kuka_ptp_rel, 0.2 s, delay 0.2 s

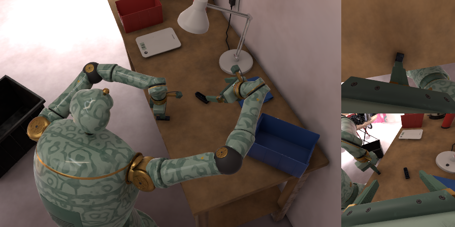R joints -1 121 24 82 -36 86 -101, 596 -346 1002, 25 76 -59, 95 -30 1, 110. L joints 128 -8 -93 80 -108 105 -15, 495 -121 825, 0 0 -100, -94 -34 0, 0. Torso joints 90. Camera -219 -623 2053, 49 31 -81, 43 -90 -9

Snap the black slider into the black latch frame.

R: PTP_REL {A1 -0.05, A2 0.03, A3 0.02, A4 -0.08, A5 0.02, A6 0.05, A7 -0.04}
L: PTP_REL {A1 -0.49, A2 0.02, A3 -0.26, A4 0.25, A5 -0.24, A6 -0.44, A7 0.39}
